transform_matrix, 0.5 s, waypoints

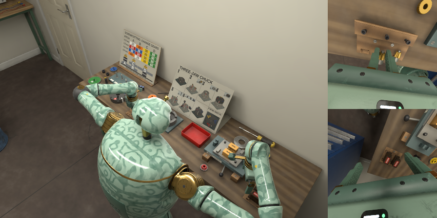R 322 -375 216, 0 0 -100, 80 59 0, 110. L 361 445 46, 0 0 -100, 0 -100 0, 17. Base. Camera -302 -519 1212, 49 51 -71, 70 -72 -3
right matrix: -0.594 0.804 0.002 0.322 0.804 0.594 0.000 -0.375 -0.001 0.001 -1.000 0.216; gripper: 0.110
left matrix: 1.000 0.001 0.003 0.361 0.001 -1.000 -0.005 0.445 0.003 0.005 -1.000 0.046; gripper: 0.017
base: 0.000 0.000 0.000

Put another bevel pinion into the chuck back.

right matrix: -0.595 0.804 0.002 0.322 0.804 0.595 0.000 -0.376 -0.001 0.002 -1.000 0.215
left matrix: 0.705 -0.709 0.006 0.410 -0.709 -0.705 -0.005 0.385 0.008 -0.001 -1.000 0.083; gripper: 0.010
